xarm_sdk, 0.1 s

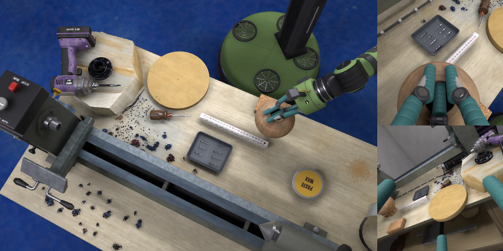R 455 -24 1122, 62 78 -7, 78 -63 -1, 102. L 372 566 1035, 80 -4 -60, 25 -88 40, 14. Camera 637 826 1991, -4 -31 -95, -95 32 -6
right.set_servo_cartesian([454.7, -23.6, 1122.1, -169.7, -85.9, 40.9])
right.set_gripper_position(849)
left.set_servo_cartesian([372.3, 565.6, 1034.9, 146.7, -43.9, 40.6])
left.set_gripper_position(113)

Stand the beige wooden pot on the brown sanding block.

right.set_servo_cartesian([454.7, -23.9, 1122.5, -169.4, -85.9, 40.6])
left.set_servo_cartesian([339.1, 511.4, 1029.9, 146.0, -43.9, 30.1])
left.set_gripper_position(0)
